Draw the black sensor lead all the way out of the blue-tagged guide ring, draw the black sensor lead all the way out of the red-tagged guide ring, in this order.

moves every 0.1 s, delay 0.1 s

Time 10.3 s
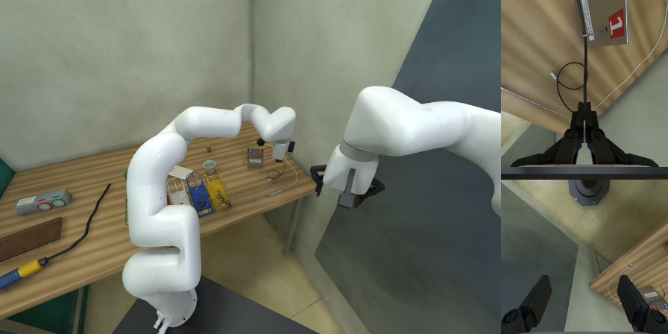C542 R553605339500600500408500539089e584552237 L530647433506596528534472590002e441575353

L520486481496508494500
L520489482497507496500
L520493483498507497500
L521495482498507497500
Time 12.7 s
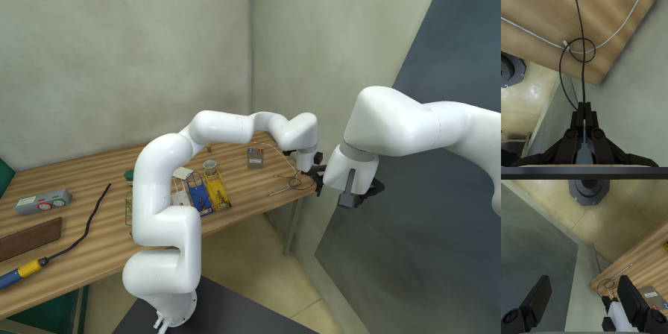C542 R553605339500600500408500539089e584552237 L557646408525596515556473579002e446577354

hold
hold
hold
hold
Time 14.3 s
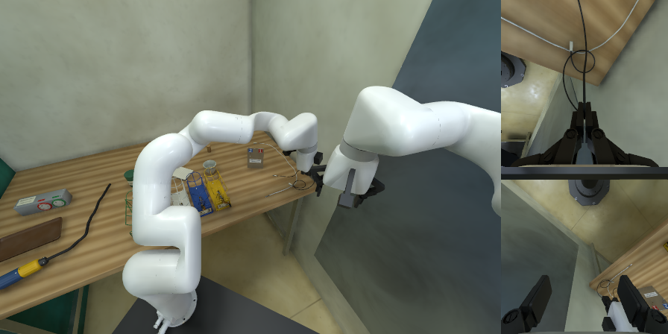C542 R553605339500600500408500539089e584552237 L557646408525596515556473579002e446577354

L498503504500499501500
L494508509499498502500
L489515518497497503500
L484521526495496504500
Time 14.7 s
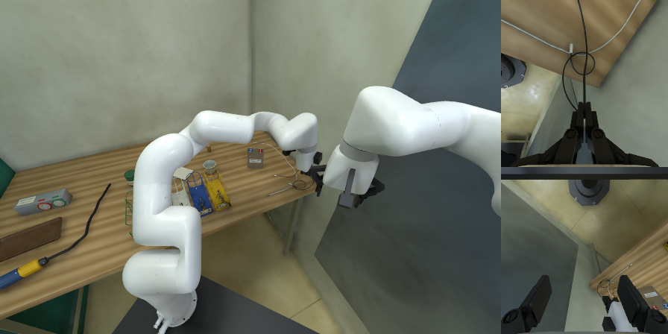C542 R553605339500600500408500539089e584552237 L556647410524596515555474579002e446578355

L482524529494495504500
L483527528494494505500
L485526525495495504500
L488527520496497503500
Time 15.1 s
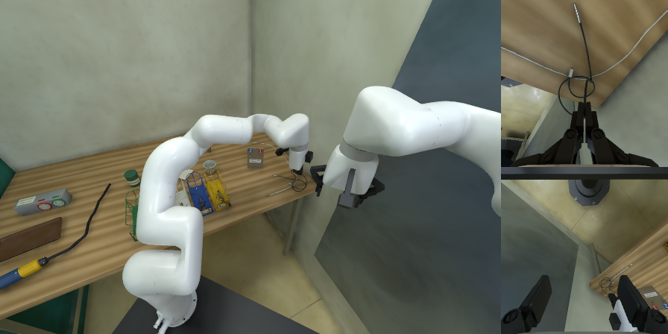C542 R553605339500600500408500539089e584552237 L550656420517598509551483584002e449585359

L492527512498498502500e502516509
L497527506e500514508
L500523501
L500517501
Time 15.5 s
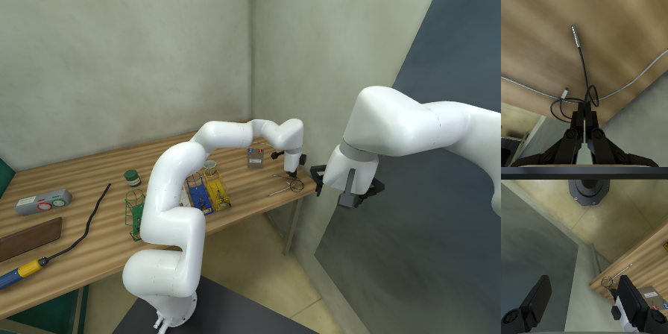C542 R553605339500600500408500539089e584552237 L546667426514599505549488587002e450591363

L500510500
hold
hold
hold
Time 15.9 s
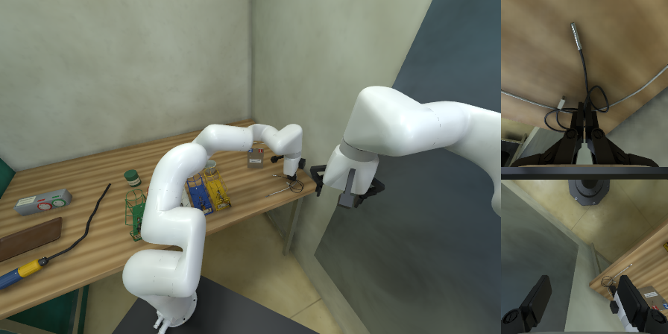C542 R553605339500600500408500539089e584552237 L546672426514599506549488587002e451593364

hold
hold
hold
hold
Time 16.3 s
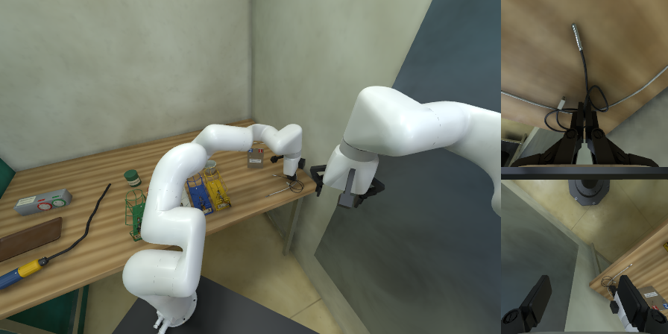C542 R553605339500600500408500539089e584552237 L546672426514599506548488587002e450593364

hold
hold
hold
hold
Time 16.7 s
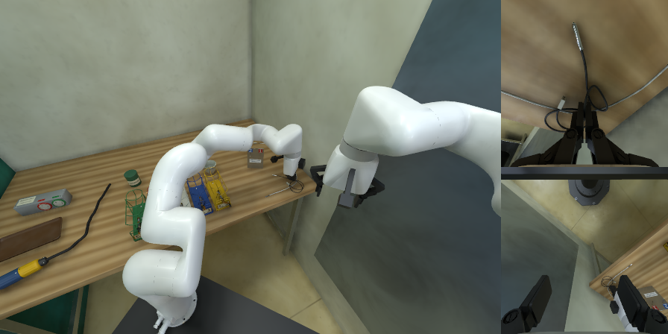C542 R553605339500600500408500539089e584552237 L546672426514599506548488587002e450593364

hold
hold
L500500500500500500540
L500500500500500500540
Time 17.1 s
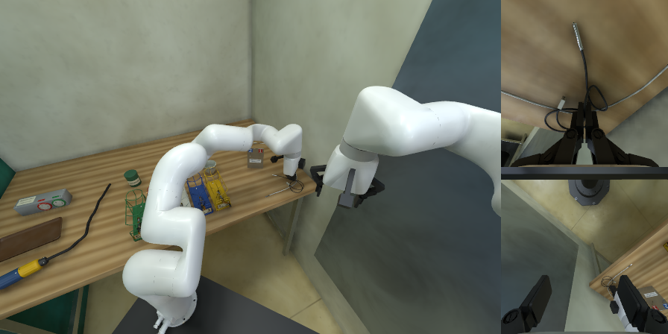C542 R553605339500600500408500539089e584552237 L546671426514599506548488587002e450593364

L500500500500500500540
L500500500500500500531
hold
hold
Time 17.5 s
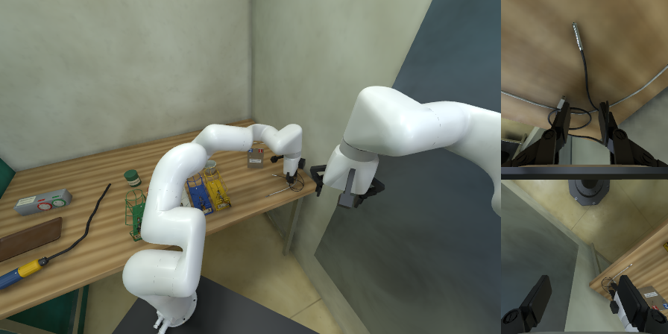C542 R553605339500600500408500539089e584552237 L546671426514599506548488587045e450593364

L500498500
L500494500
L500485500
L500473500
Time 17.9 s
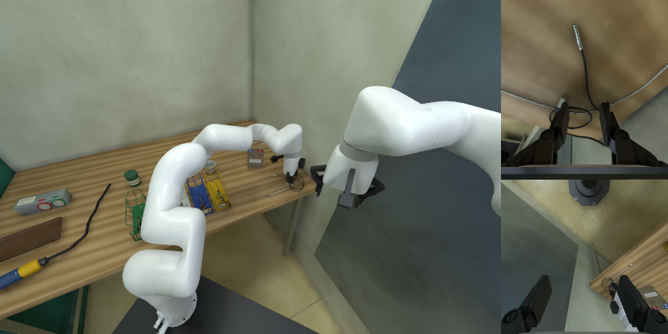C542 R553605339500600500408500539089e584552237 L546671426514599506549488587045e450593364

L500461498
L500453492
L500452486e494480489
L499457482e493481489
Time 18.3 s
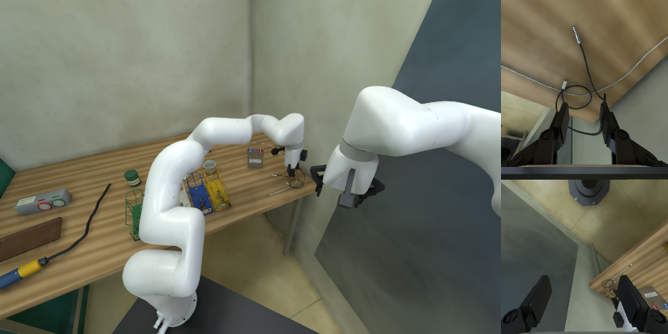C542 R553605339500600500408500539089e584552237 L546659426514599506548488587045e450587360

L498463483e494483489
L498474486e496487491
L499485491
L498495497
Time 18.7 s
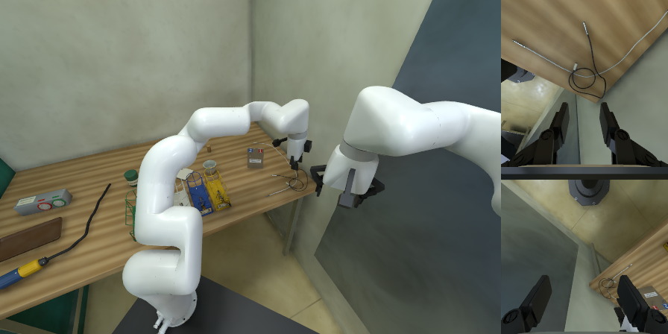C542 R553605339500600500408500539089e584552237 L546642418514599506548487587045e447580356

hold
L501499499
hold
hold
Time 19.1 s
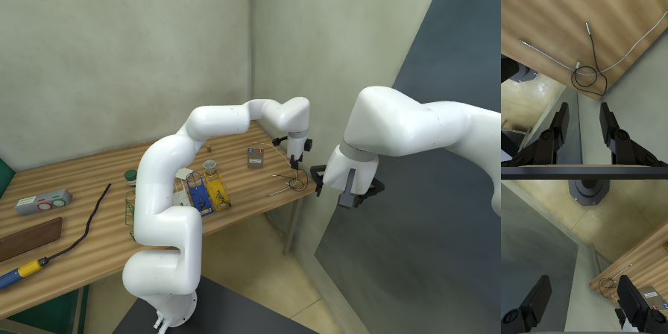C542 R553605339500600500408500539089e584552237 L545640417514599506548488587045e447579355

hold
hold
hold
hold
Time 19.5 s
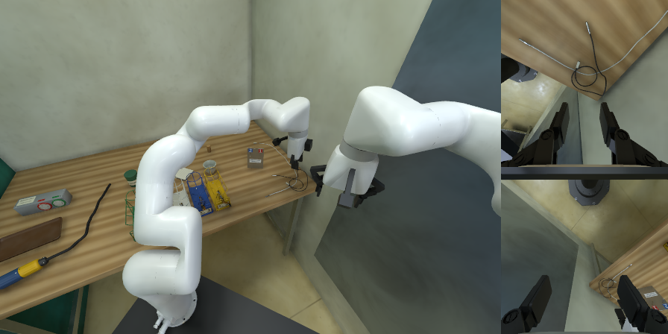C542 R553605339500600500408500539089e584552237 L546640417514599506548488587045e447579355

hold
hold
hold
hold
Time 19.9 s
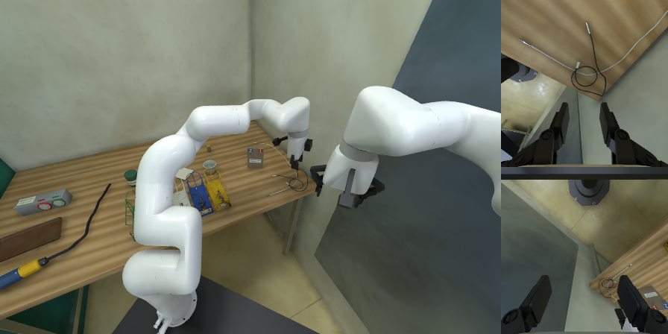C542 R553605339500600500408500539089e584552237 L546640417514599506548488587045e447579355

hold
hold
hold
hold
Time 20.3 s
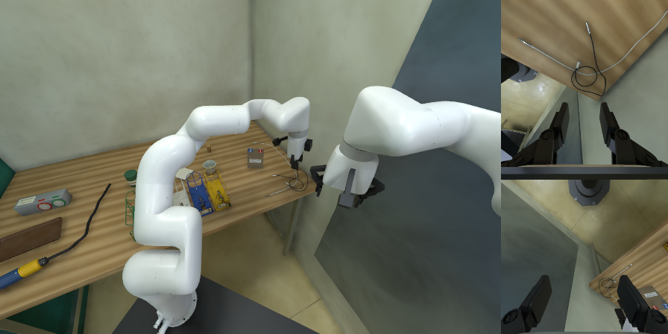C542 R553605339500600500408500539089e584552237 L546640417514599506548488587045e447579355

hold
hold
hold
hold
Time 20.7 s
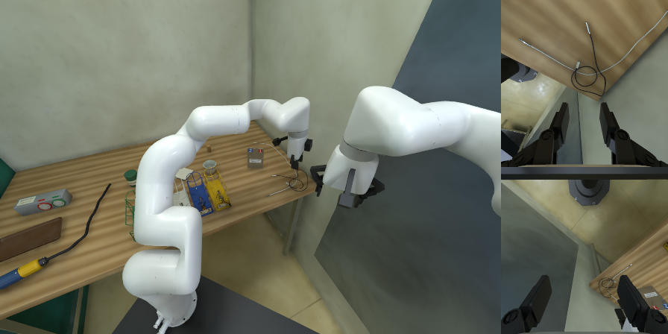C542 R553605339500600500408500539089e584552237 L546640417514599506548488587045e447579355

hold
hold
hold
hold
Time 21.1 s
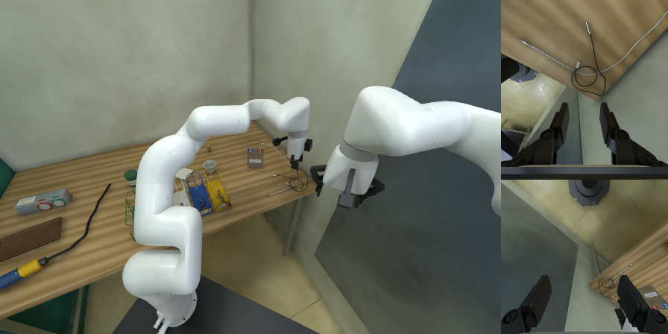C542 R553605339500600500408500539089e584552237 L546640417514599506548488587045e447579355

hold
hold
hold
hold
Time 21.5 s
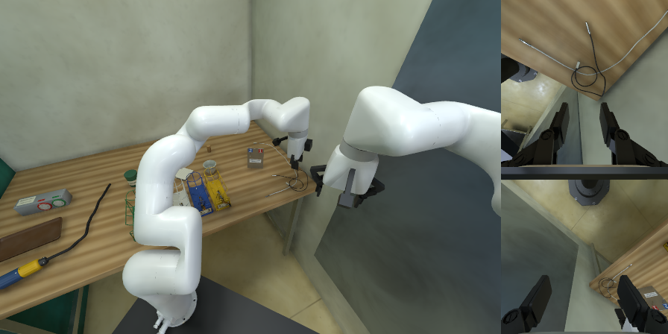C542 R553605339500600500408500539089e584552237 L546640417514599506548488587045e447579355

done
